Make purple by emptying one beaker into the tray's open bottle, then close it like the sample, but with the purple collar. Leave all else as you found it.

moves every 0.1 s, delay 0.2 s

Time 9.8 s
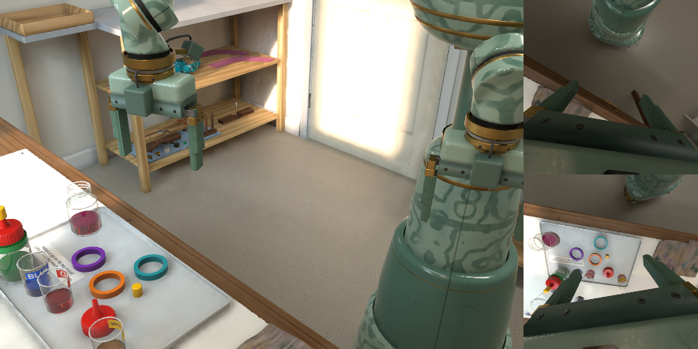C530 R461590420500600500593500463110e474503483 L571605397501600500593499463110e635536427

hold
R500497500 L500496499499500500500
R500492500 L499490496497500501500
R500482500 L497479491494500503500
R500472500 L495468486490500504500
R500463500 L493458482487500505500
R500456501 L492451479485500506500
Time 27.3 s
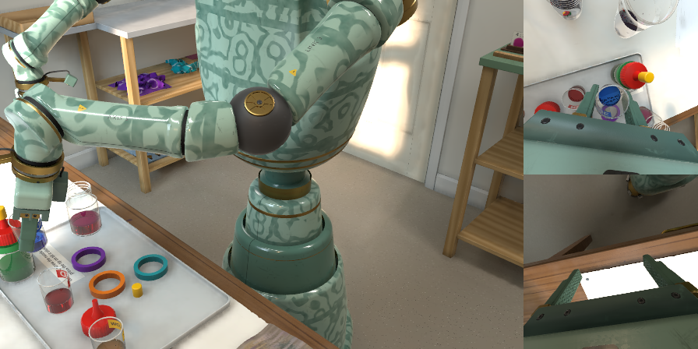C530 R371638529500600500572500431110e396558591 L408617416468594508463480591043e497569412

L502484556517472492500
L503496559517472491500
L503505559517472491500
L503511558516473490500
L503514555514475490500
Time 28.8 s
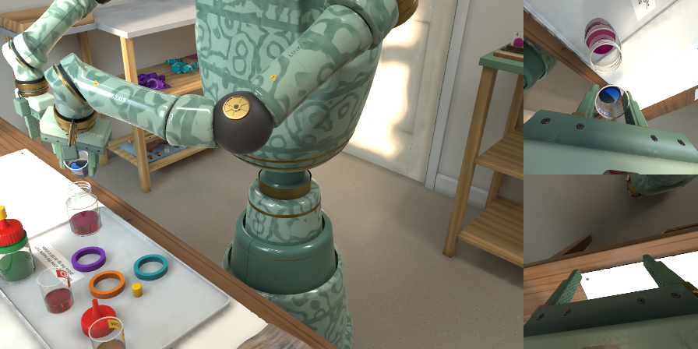C530 R371638529500600500572500431110e396558591 L411622467477591534403475502043e492577424

hold
hold
hold
hold
hold
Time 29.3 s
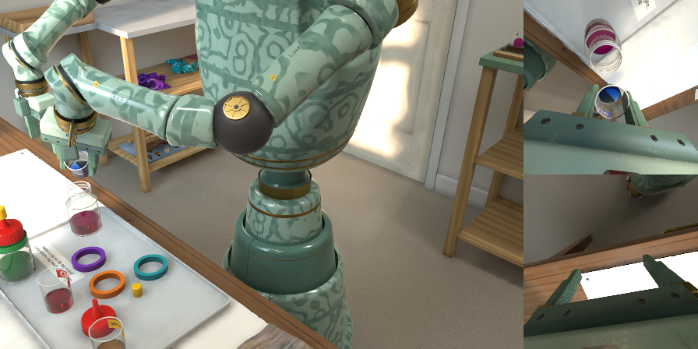C530 R371638529500600500572500431110e396558591 L411622467477591534403475502043e492577424

hold
hold
hold
L499500499506499501500
L498500498512499503500
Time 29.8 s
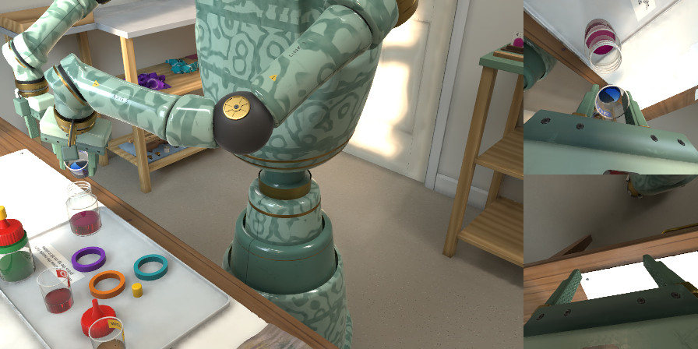C530 R371638529500600500572500431110e396558591 L411622467477591534403475502043e492577424

L499500498516499505500
L501499498517500505500
L501499499517500505500
L501499499516500505500
L501498500513500504500
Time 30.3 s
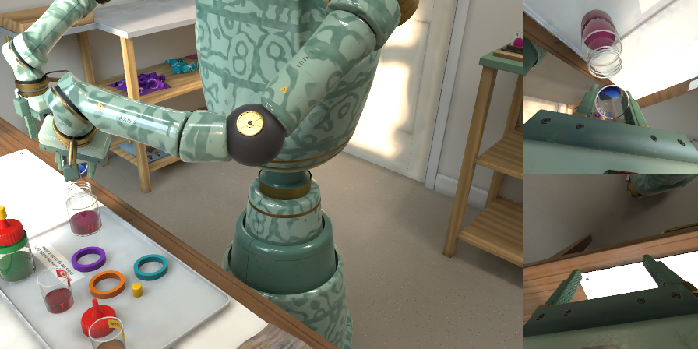C530 R371638529500600500572500431110e396558591 L411622466472579554405469495043e498584423

L500498499511500503500
L500498500510500503500
L500498500509500503500
L501498499508500502500
L501498499507500502500
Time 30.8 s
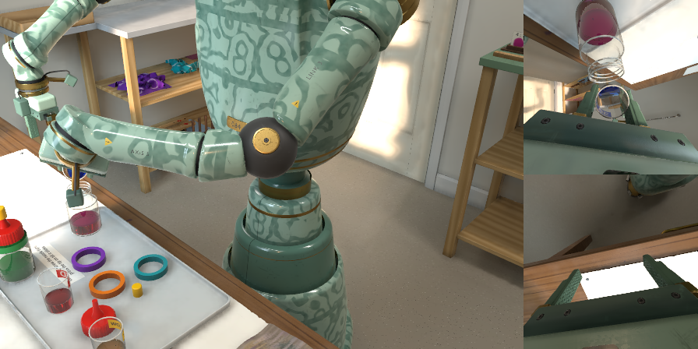C530 R371638529500600500572500431110e396558591 L411621466467563570407465488043e502589425

L501497500507500502500
L500497500507500502500
L500497500508500502500
L501498500508500502500
L501498499507500502500
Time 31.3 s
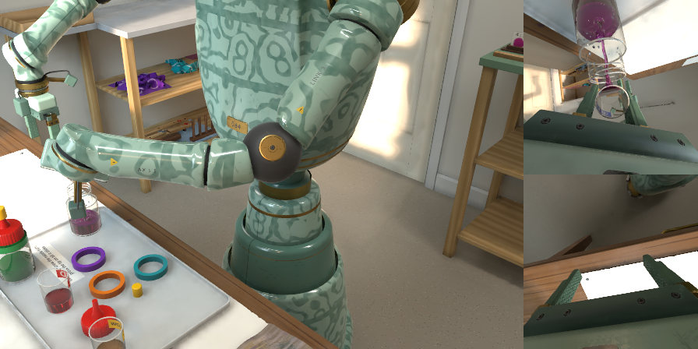C530 R371638529500600500572500431110e396558591 L411620466465552578409463483043e503591426

L501497499507500502500
L501497499507500502500
L501497500508500502500
L501498500508500502500
L500497499508500503500
